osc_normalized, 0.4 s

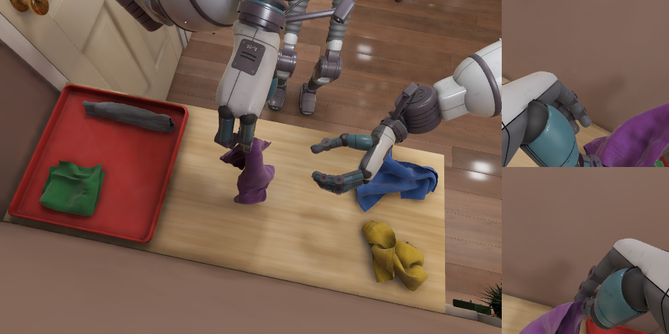R 795 -201 330, 26 -2 -97, 92 -29 25, 0, tips 19 62 149, 32 70 156, 5 64 154. L 761 -29 163, 12 -94 -31, -99 -12 1, 44, tips 21 -25 153, 30 -90 155, 6 -90 154. Base. Camera 980 -177 765, -29 -1 -96, -14 99 3

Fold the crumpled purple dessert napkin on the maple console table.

[0.038, -0.069, 0.012, 0.121, -0.034, -0.322, 1.00, 0.000, 0.000, 0.000, 0.000, 0.000, 0.000, 0.000, 0.000, 0.000, -0.016, -0.095, -0.019, -0.005, 0.004, 0.112, 0.25, 0.000, 0.000, 0.000, 0.000, 0.000, 0.000, 0.000, 0.000, 0.000, 0.000, 0.000, 0.000]
